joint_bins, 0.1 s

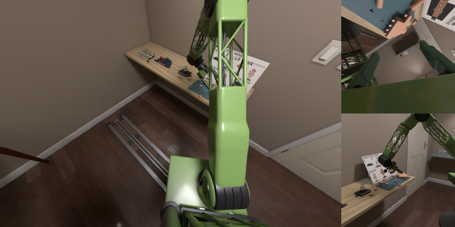R joints -9 46 103 -39 81 -4, 747 -43 144, -46 -71 -54, 69 -66 28, 104. Torso joints 574. Base. Camera 12 203 725, 57 7 -82, 12 -99 0

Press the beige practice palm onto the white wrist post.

128 127 136 120 122 122 254 128 128 128 128
